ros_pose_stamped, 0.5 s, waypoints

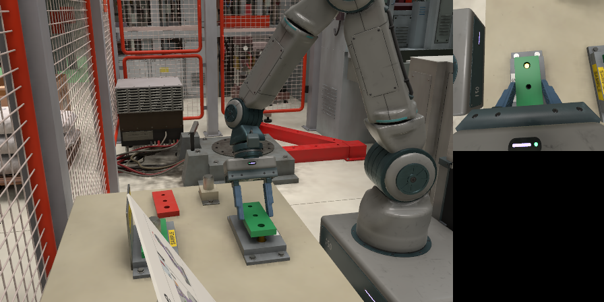R 350 -64 60, 0 50 -87, 100 1 0, 54. Base. Camera 565 740 483, -18 -93 -32, -98 19 -1
pose: {position: {x: 0.3504, y: -0.0641, z: 0.0598}, orientation: {x: -0.679, y: -0.687, z: -0.182, w: 0.182}}
gripper: {position: 0.0538}
base: {forward: 0.0000, left: 0.0000, turn_left: 0.000}

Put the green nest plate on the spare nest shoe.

pose: {position: {x: 0.3508, y: -0.0647, z: 0.0411}, orientation: {x: -0.679, y: -0.687, z: -0.182, w: 0.183}}
gripper: {position: 0.0437}
